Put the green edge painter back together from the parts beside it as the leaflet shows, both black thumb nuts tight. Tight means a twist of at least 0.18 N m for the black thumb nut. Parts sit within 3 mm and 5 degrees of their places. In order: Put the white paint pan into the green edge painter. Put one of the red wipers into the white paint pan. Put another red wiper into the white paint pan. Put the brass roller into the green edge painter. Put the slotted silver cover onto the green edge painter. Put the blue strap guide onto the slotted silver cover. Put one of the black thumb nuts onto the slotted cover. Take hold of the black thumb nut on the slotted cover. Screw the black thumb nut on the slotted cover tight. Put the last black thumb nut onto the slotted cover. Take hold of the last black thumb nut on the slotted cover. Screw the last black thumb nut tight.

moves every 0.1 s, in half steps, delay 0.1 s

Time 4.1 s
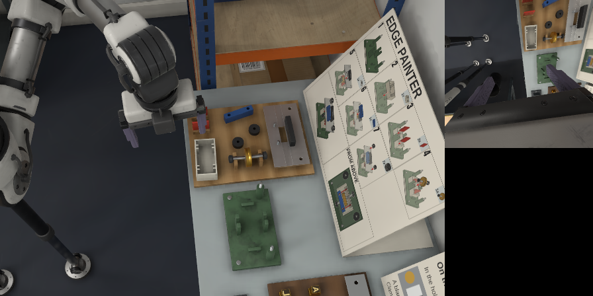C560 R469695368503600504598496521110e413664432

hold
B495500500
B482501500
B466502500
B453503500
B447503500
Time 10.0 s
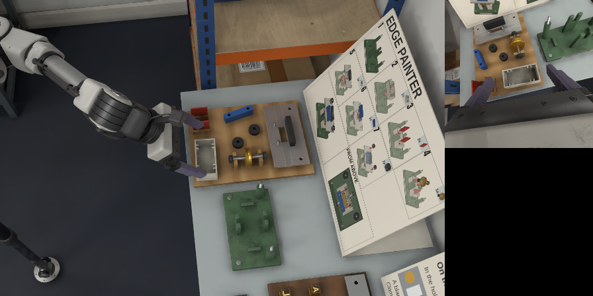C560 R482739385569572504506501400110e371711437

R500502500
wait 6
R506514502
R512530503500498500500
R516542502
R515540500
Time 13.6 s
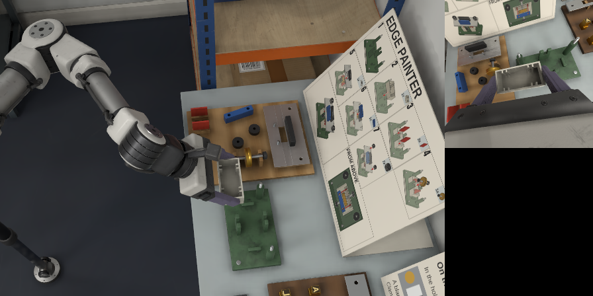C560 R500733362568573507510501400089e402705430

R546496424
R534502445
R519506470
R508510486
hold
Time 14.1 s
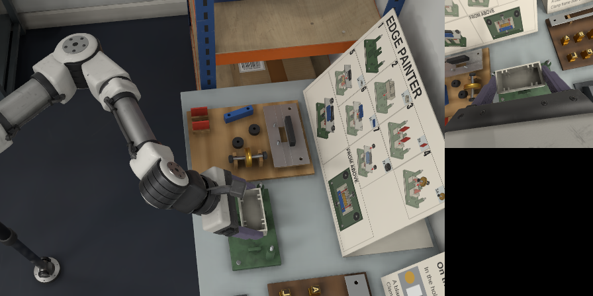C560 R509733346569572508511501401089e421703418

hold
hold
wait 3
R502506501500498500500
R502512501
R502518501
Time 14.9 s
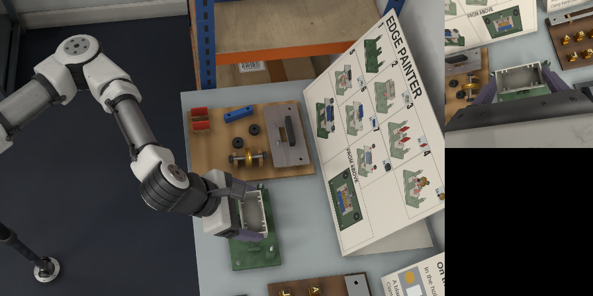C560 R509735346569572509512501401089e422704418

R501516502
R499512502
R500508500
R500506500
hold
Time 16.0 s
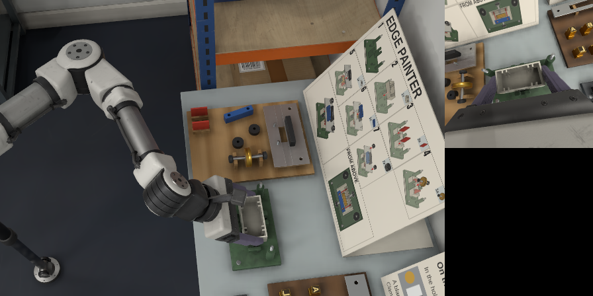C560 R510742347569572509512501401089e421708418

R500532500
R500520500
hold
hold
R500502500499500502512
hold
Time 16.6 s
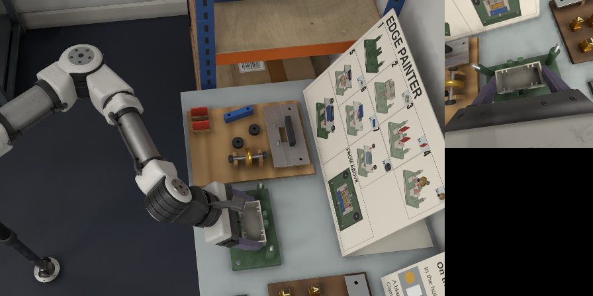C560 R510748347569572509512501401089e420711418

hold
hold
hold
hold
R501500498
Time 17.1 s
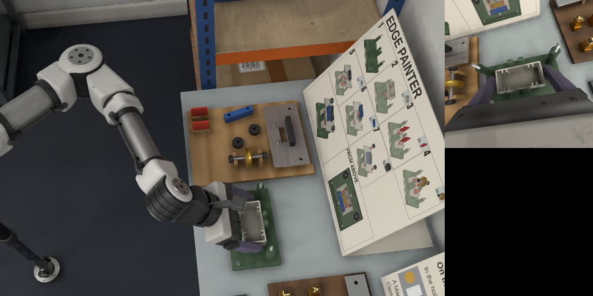C560 R510748347568573509512501401101e420711418

hold
hold
hold
R500484500
R499466504
R492440514
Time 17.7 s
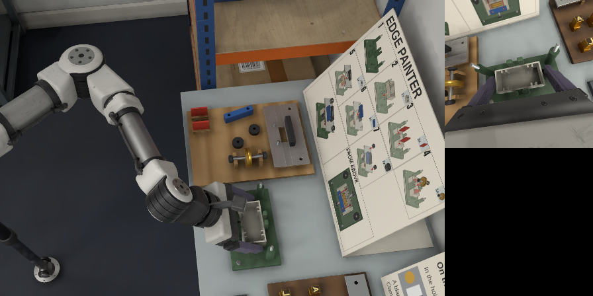C560 R510747346568573509512501401101e421711418

R483428531500500500460
R467446559501500498460
R454478585500500500460
R447500600500500500500
R445502599500500500460e388506552
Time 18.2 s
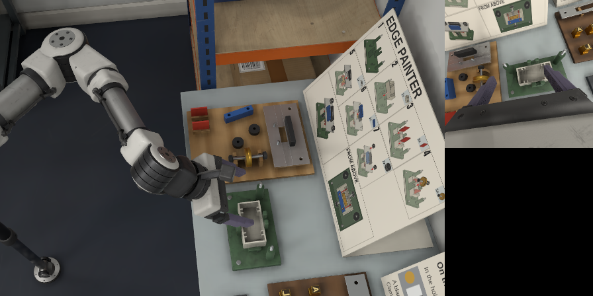C560 R503735358569572509512501401093e410706425

R445504599500500500460e384504544
R445502599500498500460
R445504599500498500468
R445502599
R446502597
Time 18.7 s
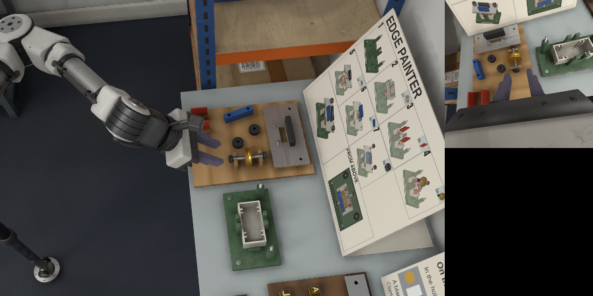C560 R490735383569572509513500401026e381708436

R449504594
R461506574
R471508552
R484510529
R494510515
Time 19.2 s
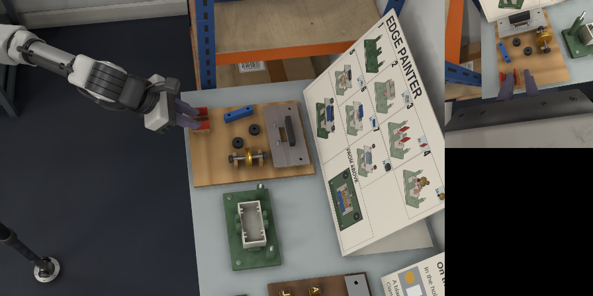C560 R478736404569572509512500401022e357710437

R499508504
hold
hold
hold
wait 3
R508510502
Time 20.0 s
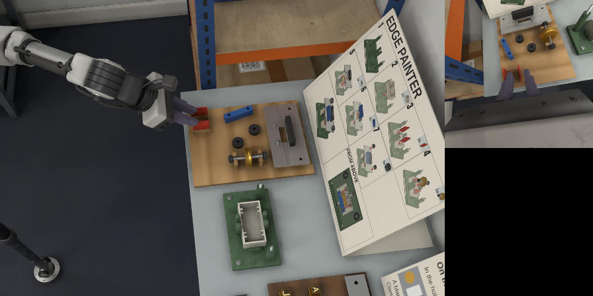C560 R478738406569572509513501401022e355711437

R514520502
R518528503
R516530502
R510524503
R506514500
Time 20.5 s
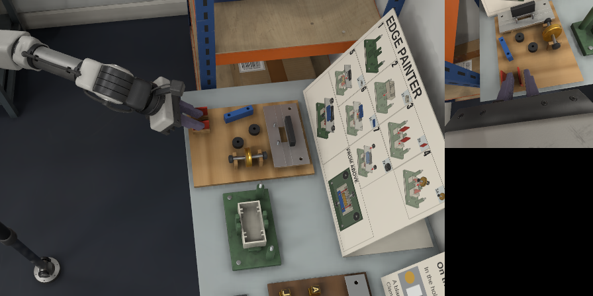C560 R481744406569572509513501401022e358713437

R502506501
hold
hold
R500500500500500500478
hold
hold
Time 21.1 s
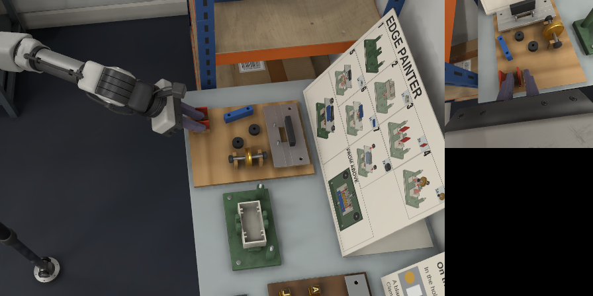C560 R481745406569572509513501401022e358715436

hold
hold
hold
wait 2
R500484500
R501464498
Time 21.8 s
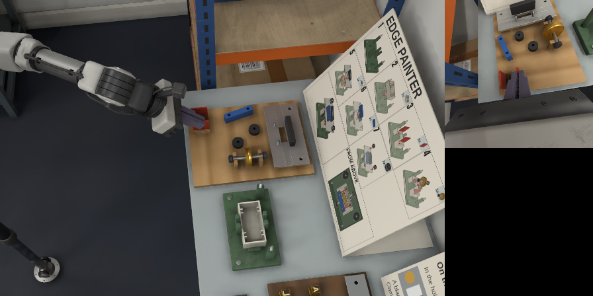C560 R481745406569572509513501401003e358715436

R506438487
R512424472
R524434442500502500500
R536460417
R544480402
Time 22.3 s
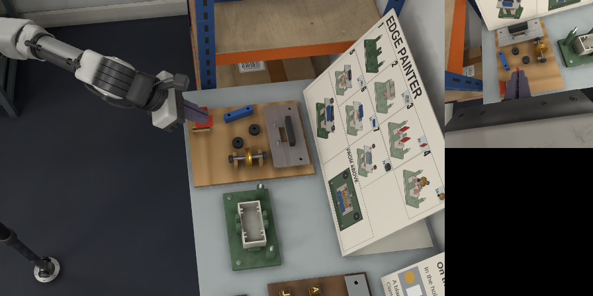C560 R485730398569572509512500401003e365706438

R545488398
R543490398
R544490396
R545492396
R545492398
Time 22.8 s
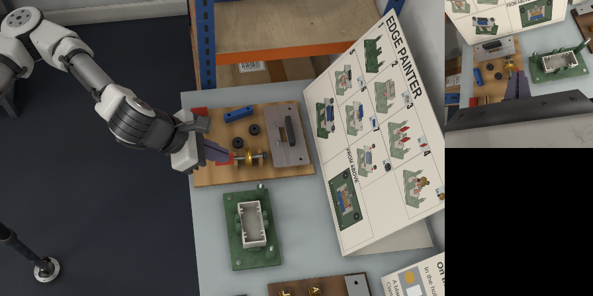C560 R496726372569572509512501401003e392701434

R545490398e603474450
R543492398
R542508402
R537526411
R527540441
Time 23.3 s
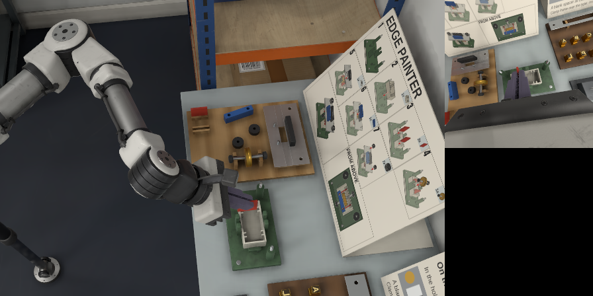C560 R507726346569572509512501401003e419696420

R512546470
R505536491
R501520496
R500510500
hold
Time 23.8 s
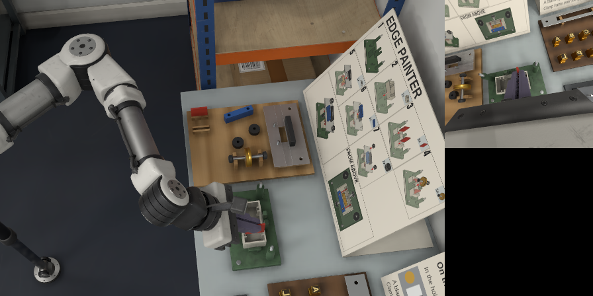C560 R510735340569572509512501401003e426700414

hold
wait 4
R500504500
R500512500
R500520500
R500526500
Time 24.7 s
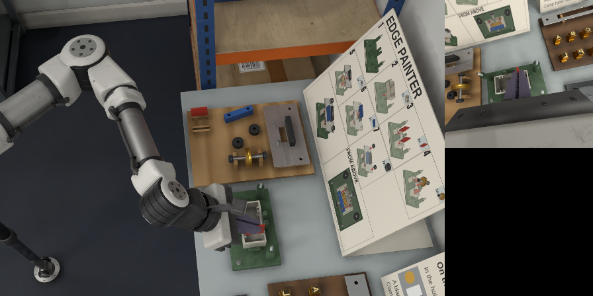C560 R510736340569572509512501401003e426701414

R500528500
R500528500
R500520500
R500512500
hold
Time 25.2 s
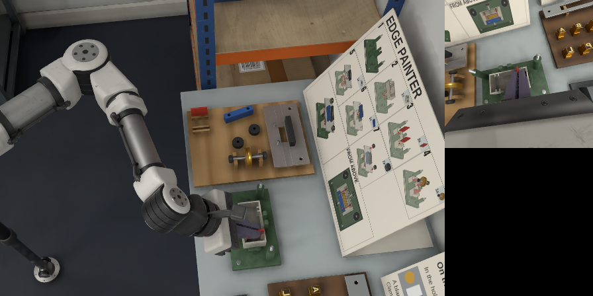C560 R510743340569572509512501401003e425704414

R500502500
hold
hold
R500500500502500501511
hold
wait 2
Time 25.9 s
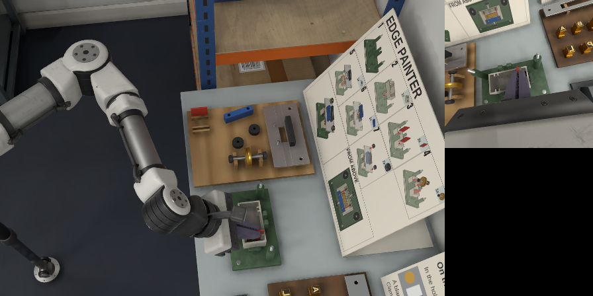C560 R510743340569572509512501401003e426704414

hold
hold
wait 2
R500484500
R496468505498500499508
R486456527
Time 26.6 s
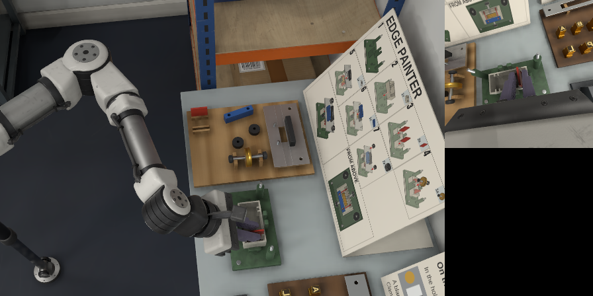C560 R510742340569572509512501401014e426704414

R475458553
R465472580
R459490595
R455502604e396500560
R453504603
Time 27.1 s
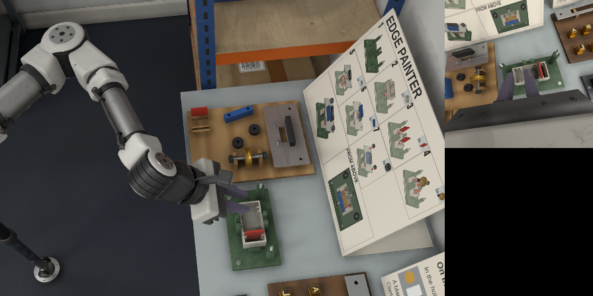C560 R503734355569572509512501401022e412701425

R453504603
R453504603
R455502604
R455502604
R455502604
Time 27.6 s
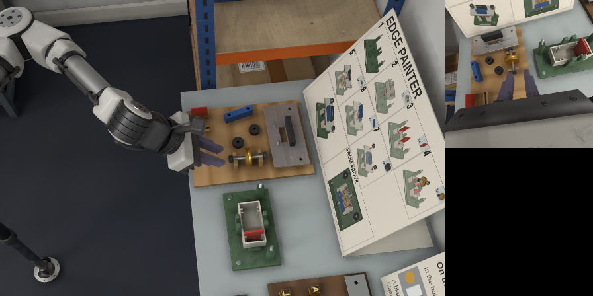C560 R491735381569572508512501401022e383702436

R455502604
R455502602
R457504596
R464506577
R475508553
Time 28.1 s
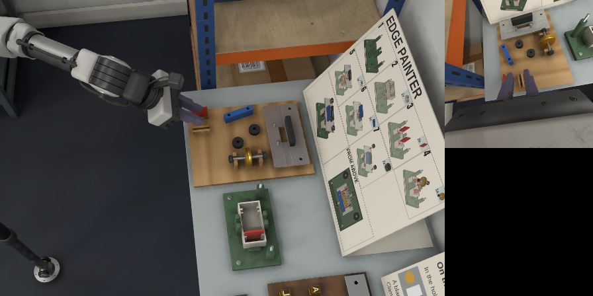C560 R480736408569572509512500401022e356704438

R488510530
R496510513
R499508504
hold
hold
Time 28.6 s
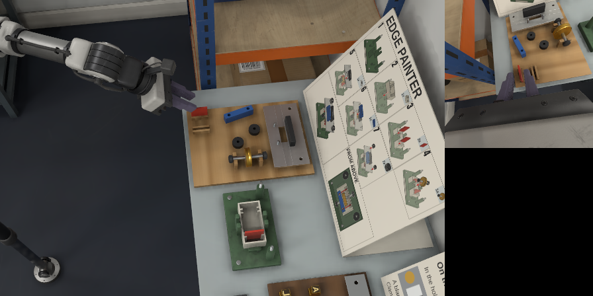C560 R476738415569572508512500401022e350706437

hold
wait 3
R508510500
R514520502
R518530503
R516530502
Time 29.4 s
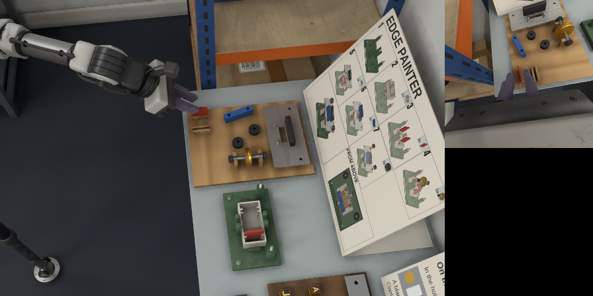C560 R478740415569572509512501401022e351707437

R512522501
R506514500
hold
hold
hold
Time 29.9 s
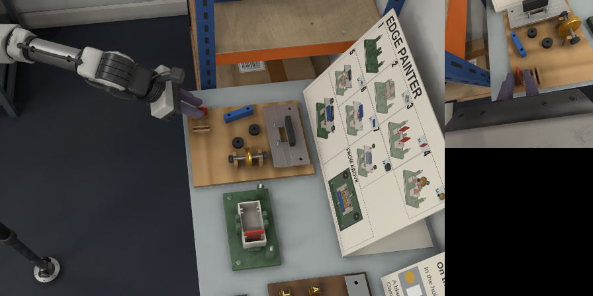C560 R480745416569572509512501401022e353710437

R500500500501500498478
hold
R500500500500500500500
hold
hold
hold
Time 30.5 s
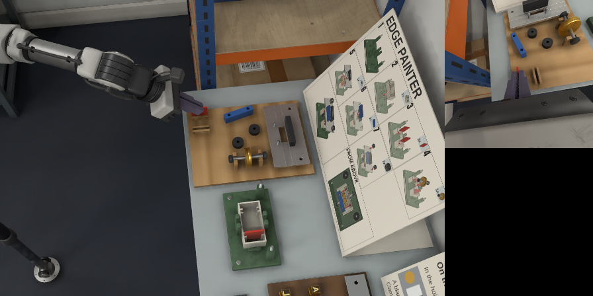C560 R480745416569572509512501401003e353710437

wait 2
R500484500
R501466498
R507446481
R518436459
R532454430
R542482408e584476505
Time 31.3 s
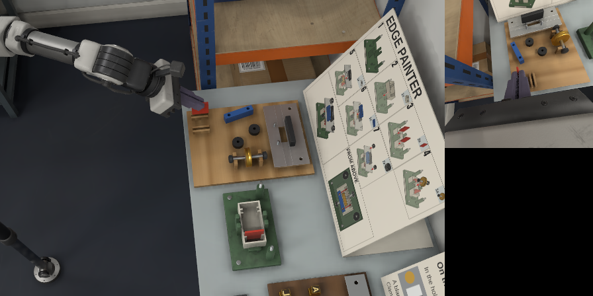C560 R482735412569572509512501401003e357704438

R547498399
R547500397
R545500396
R545500396
R547500397
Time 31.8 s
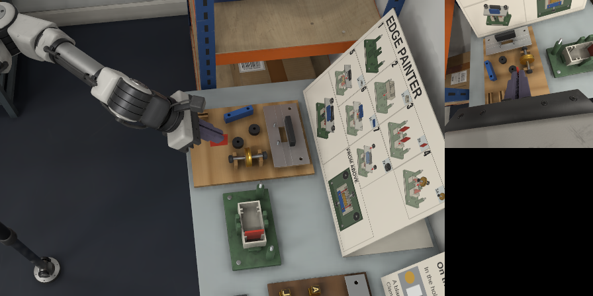C560 R493733387569572509512501401003e381700437

R547500397
R545500398
R541500404
R534504422
R525506447
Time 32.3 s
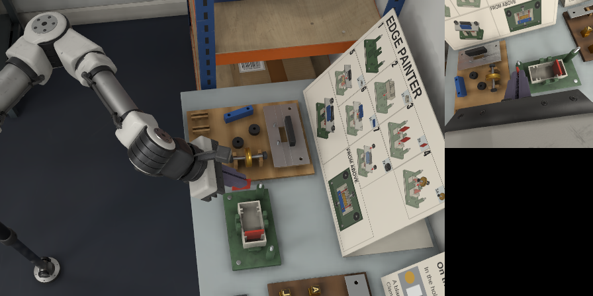C560 R504733361569572509512501401003e408699427

R514508471
R506510487
R501508496
hold
hold
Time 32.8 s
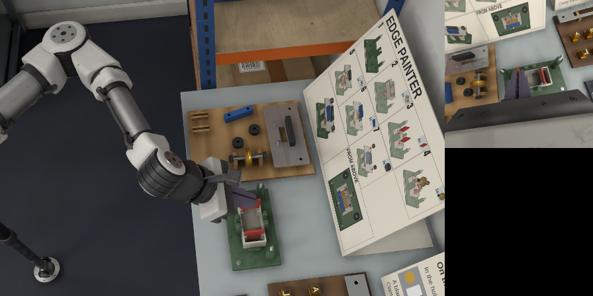C560 R508735353569572509512501401003e416699422

hold
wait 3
R500506500
R500512500
R500520500
R500526500
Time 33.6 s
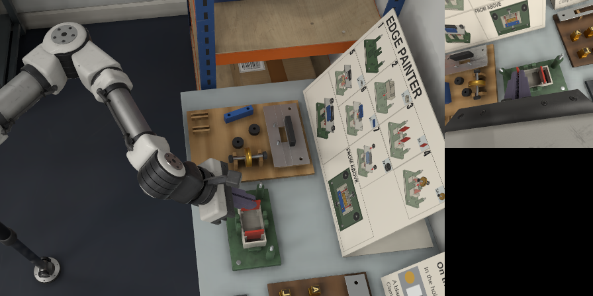C560 R508736353569572509512501401003e416700422

R500528500
R499528502
R499520502
R500514500
hold
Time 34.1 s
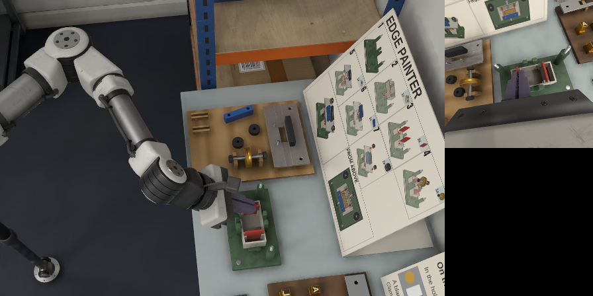C560 R508742353569572509512501401003e415704422

hold
hold
R500500500500500500511
hold
hold
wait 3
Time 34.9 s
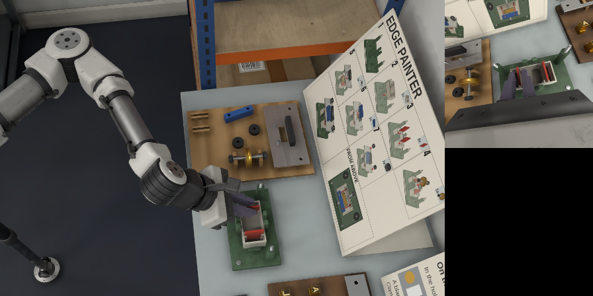C560 R508743353569571509512501401014e415704422

hold
hold
R500482500
R499464502499496502508
R501444513497482503500
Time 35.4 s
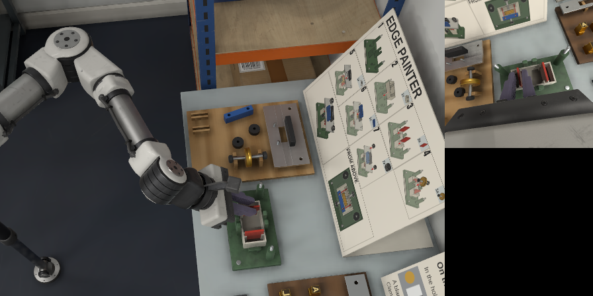C560 R508741353569571509512501401014e415704422

R501440525492464506500
R502460538487448511500e530472481
R500488544484436514500e534486476
R501504548484428514500e537496473
R499506548484426514500e537504471
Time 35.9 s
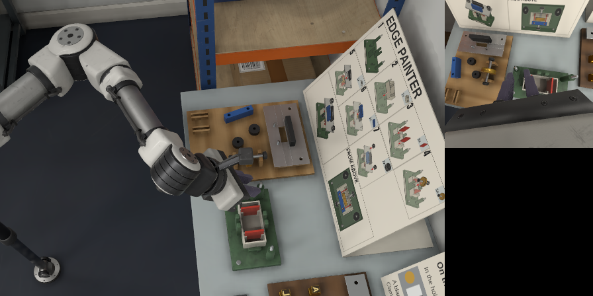C560 R508731361556579527550494414022e421697418

R499506548484428514500
R498506545481430516500
R496506543482428514500
R497506541484428514500
R498504539484430514500
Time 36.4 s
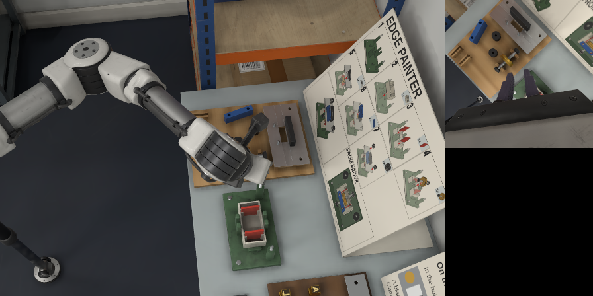C560 R508733373523589539593493463022e429699411

R498504537484432514500
R498514529489446511500
R498524520492462508500
R499524510497480503500
R501516504
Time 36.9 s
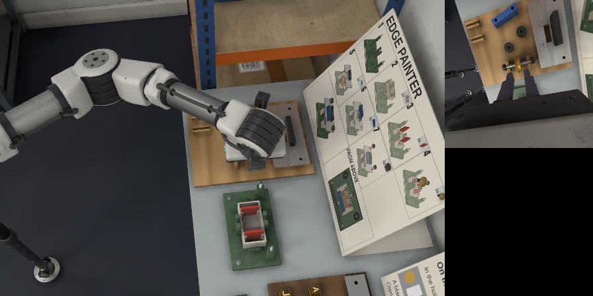C560 R507736380496594533599501510022e434701406

R500508500500500500500
hold
hold
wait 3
R502498501
hold
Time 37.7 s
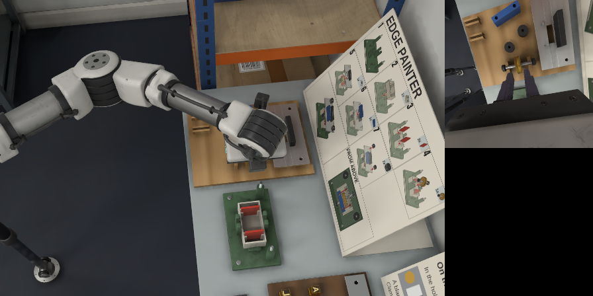C560 R507738380495594533599501511022e433702406

hold
hold
Re497492503
hold
hold
hold
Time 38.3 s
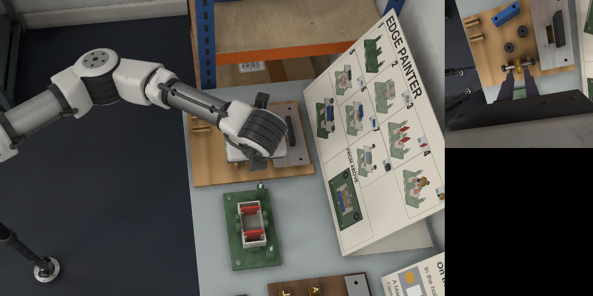C560 R507738380495594533599501511022e433701406

hold
hold
R500502500
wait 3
R498512506e496492505
R498526514
R497534518e487482515
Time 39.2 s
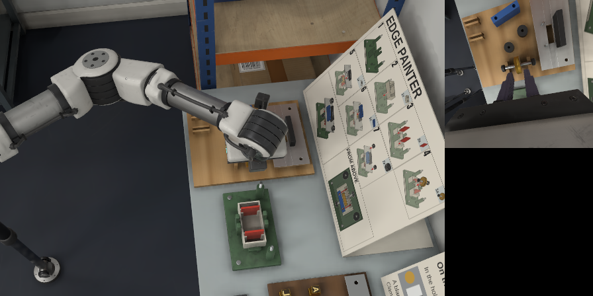C560 R507739381495594533599501511022e433701406

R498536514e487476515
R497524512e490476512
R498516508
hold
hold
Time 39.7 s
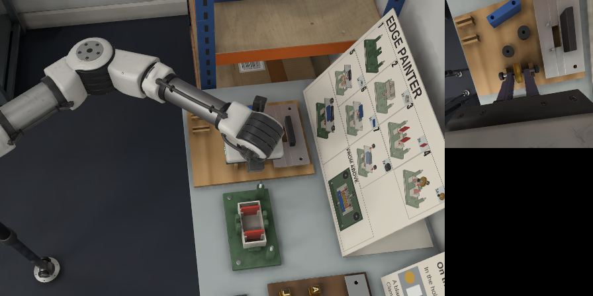C560 R507746384496594533599501511022e431697409

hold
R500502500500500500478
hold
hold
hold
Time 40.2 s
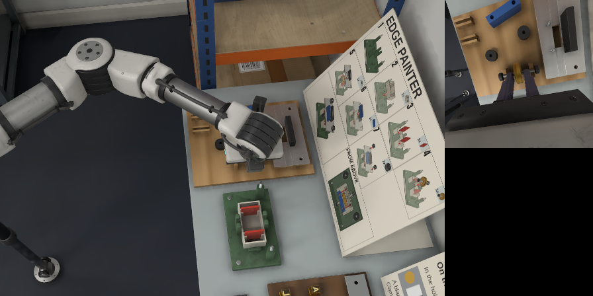C560 R507746384496594533599501511022e431697409

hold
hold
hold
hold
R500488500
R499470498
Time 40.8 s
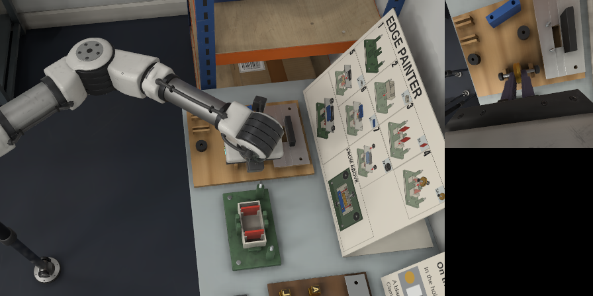C560 R507746384496594533599501511012e431697409

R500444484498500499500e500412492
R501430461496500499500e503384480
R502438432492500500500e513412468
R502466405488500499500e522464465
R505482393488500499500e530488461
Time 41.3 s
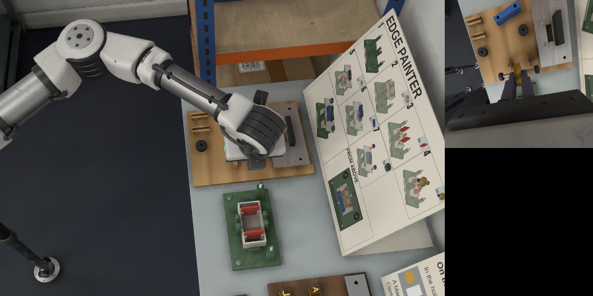C560 R507734377496595530599501511012e432681406

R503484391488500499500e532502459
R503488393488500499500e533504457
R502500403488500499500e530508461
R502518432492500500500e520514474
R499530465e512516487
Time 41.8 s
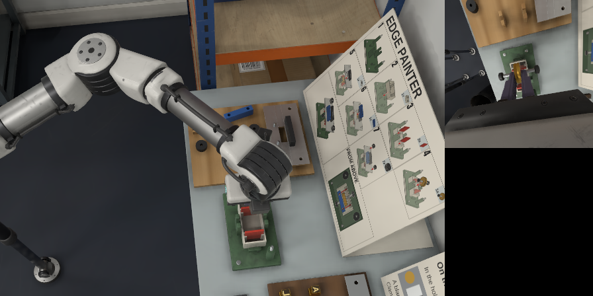C560 R508731350497598520599501511012e439680396

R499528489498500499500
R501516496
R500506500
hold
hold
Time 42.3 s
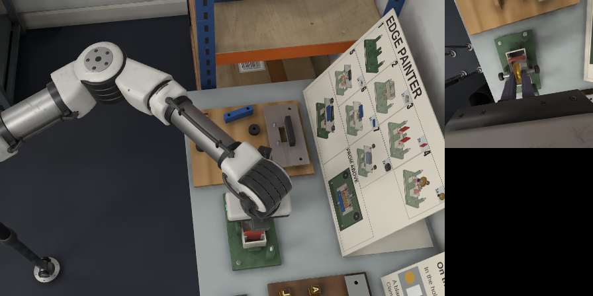C560 R508736345497598517599501511012e441683394

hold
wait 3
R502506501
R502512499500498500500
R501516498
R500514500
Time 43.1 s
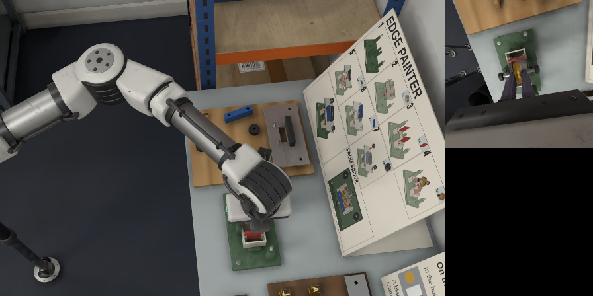C560 R508738345497598517599501512012e441684394

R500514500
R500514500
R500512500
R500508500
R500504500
